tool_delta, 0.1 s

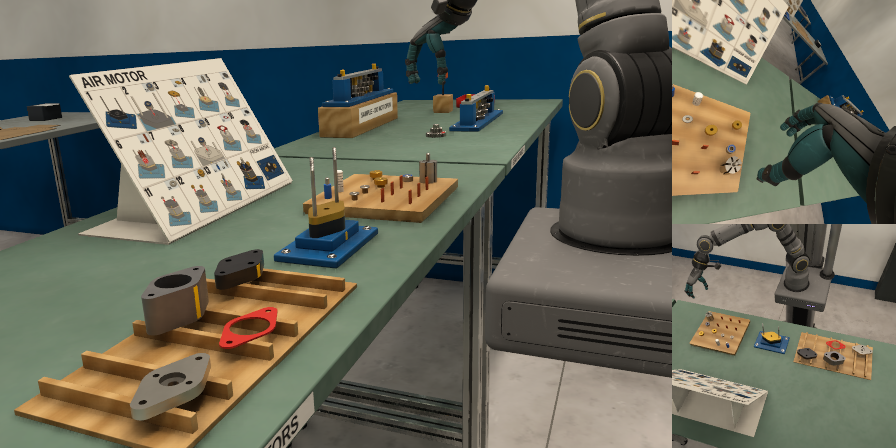R 164 95 1210, 0 100 0, -59 0 81, 61, tips 13 2 105, 18 76 106, 3 76 105. Base. Camera 306, -2 29 96, 100 5 0

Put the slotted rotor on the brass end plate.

R500500508500500500499t500501500i500499500m500498500 B500500500
